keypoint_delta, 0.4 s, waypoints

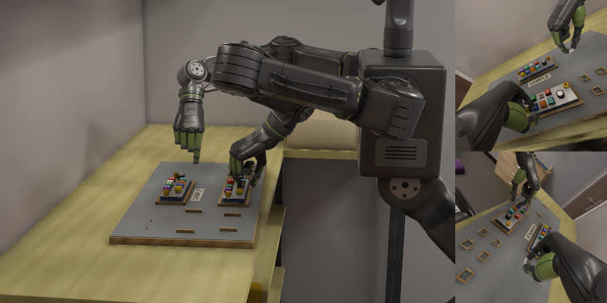R -81 508 1858, 0 100 1, -1 1 -100, 2, tips 15 34 125, 16 59 125, 7 44 65, -10 42 58, -22 41 52. L 40 517 1683, -3 99 14, 100 3 4, 7, tips 15 -30 124, 16 -61 124, 6 -44 72, -10 -40 65, -22 -40 58. Base. Camera 581, 0 26 97, 100 0 0

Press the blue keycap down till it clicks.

R539491431490500491513499508t501508498i501493498m500500501r500500500l500500500 L495487492514500491505502496t500503500i499493502m500500502r500500500l500500501 B500499500
